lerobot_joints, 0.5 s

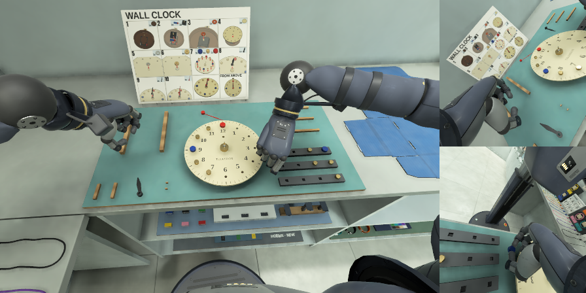R joints 83 52 -92 106 120 -89 -98, 385 -194 59, 0 -1 -100, -87 50 -1, 4, tips 18 33 106, 18 60 108, 7 44 65, -10 41 58, -22 40 53. L joints 76 62 -71 131 66 -71 42, 455 167 139, 0 0 -100, -88 48 0, 11, tips 17 -29 107, 18 -65 108, 7 -44 74, -10 -41 66, -21 -39 60. Torso joints 677. Camera 123 -10 519, 59 -8 -80, -13 -99 0
{"right_j1.pos": 82.8, "right_j2.pos": 51.7, "right_j3.pos": -91.8, "right_j4.pos": 106.1, "right_j5.pos": 120.1, "right_j6.pos": -88.6, "right_j7.pos": -97.8, "right_grip.pos": 4, "right_thumb_x.pos": 17.8, "right_thumb_y.pos": 32.6, "right_thumb_z.pos": 106.4, "right_index_x.pos": 18.0, "right_index_y.pos": 59.6, "right_index_z.pos": 108.4, "right_middle_x.pos": 6.7, "right_middle_y.pos": 43.8, "right_middle_z.pos": 65.1, "right_ring_x.pos": -9.9, "right_ring_y.pos": 41.0, "right_ring_z.pos": 57.6, "right_little_x.pos": -21.5, "right_little_y.pos": 40.2, "right_little_z.pos": 52.6, "left_j1.pos": 76.5, "left_j2.pos": 61.8, "left_j3.pos": -70.8, "left_j4.pos": 131.2, "left_j5.pos": 66.2, "left_j6.pos": -71.1, "left_j7.pos": 41.6, "left_grip.pos": 11, "left_thumb_x.pos": 17.4, "left_thumb_y.pos": -28.7, "left_thumb_z.pos": 106.6, "left_index_x.pos": 17.7, "left_index_y.pos": -65.1, "left_index_z.pos": 107.6, "left_middle_x.pos": 6.5, "left_middle_y.pos": -43.5, "left_middle_z.pos": 73.9, "left_ring_x.pos": -9.8, "left_ring_y.pos": -40.5, "left_ring_z.pos": 66.0, "left_little_x.pos": -21.2, "left_little_y.pos": -38.9, "left_little_z.pos": 59.6, "t1.pos": 676.6}

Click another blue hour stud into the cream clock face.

{"right_j1.pos": 82.6, "right_j2.pos": 36.7, "right_j3.pos": -91.1, "right_j4.pos": 106.3, "right_j5.pos": 119.4, "right_j6.pos": -81.1, "right_j7.pos": -84.4, "right_grip.pos": 0, "right_thumb_x.pos": 18.6, "right_thumb_y.pos": 42.4, "right_thumb_z.pos": 101.0, "right_index_x.pos": 20.2, "right_index_y.pos": 48.8, "right_index_z.pos": 102.6, "right_middle_x.pos": 6.7, "right_middle_y.pos": 44.9, "right_middle_z.pos": 62.5, "right_ring_x.pos": -9.9, "right_ring_y.pos": 42.2, "right_ring_z.pos": 55.9, "right_little_x.pos": -21.6, "right_little_y.pos": 41.6, "right_little_z.pos": 51.0, "left_j1.pos": 76.6, "left_j2.pos": 61.8, "left_j3.pos": -70.7, "left_j4.pos": 131.2, "left_j5.pos": 66.3, "left_j6.pos": -71.3, "left_j7.pos": 41.6, "left_grip.pos": 11, "left_thumb_x.pos": 18.0, "left_thumb_y.pos": -28.5, "left_thumb_z.pos": 106.6, "left_index_x.pos": 17.7, "left_index_y.pos": -65.3, "left_index_z.pos": 107.7, "left_middle_x.pos": 6.5, "left_middle_y.pos": -43.5, "left_middle_z.pos": 74.0, "left_ring_x.pos": -9.9, "left_ring_y.pos": -40.3, "left_ring_z.pos": 65.6, "left_little_x.pos": -20.9, "left_little_y.pos": -38.8, "left_little_z.pos": 59.7, "t1.pos": 675.2}
